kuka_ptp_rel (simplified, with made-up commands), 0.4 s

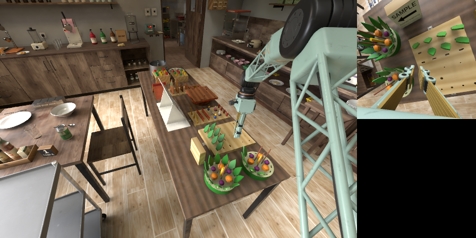R joints -25 53 79 -1 63 -91, 790 347 124, -23 -12 -96, 86 43 -26, 17. Torso joints 153. Base. Camera 48 260 788, 62 45 -64, 59 -80 0

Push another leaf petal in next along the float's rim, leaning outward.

PTP_REL {A1 3.09, A2 2.84, A3 -5.23, A4 12.18, A5 4.00, A6 20.99}
